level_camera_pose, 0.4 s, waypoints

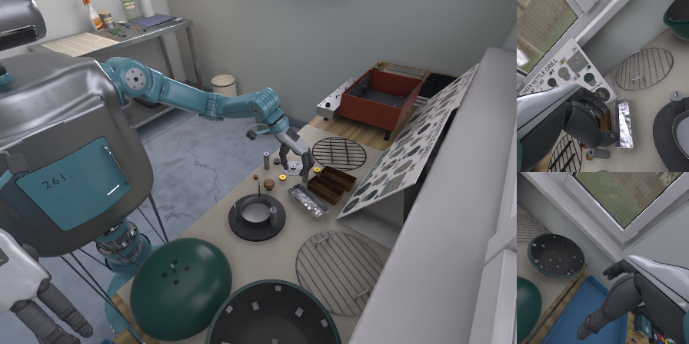R -283 351 131, 0 100 0, 78 0 -62, 96, tips 15 -12 123, 21 106 124, 4 106 125. L 84 553 597, 0 100 -1, -90 0 43, 37, tips 15 -21 124, 23 -73 126, 7 -73 125. Base. Camera 1492, -4 68 73, 100 5 0
R429588283500600500578500438096t500500500i500500500m500500500 L521638399500600499410500543037t500500500i500500500m500500500 B500500500

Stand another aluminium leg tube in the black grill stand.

L527639409500600499400500497037m500501500
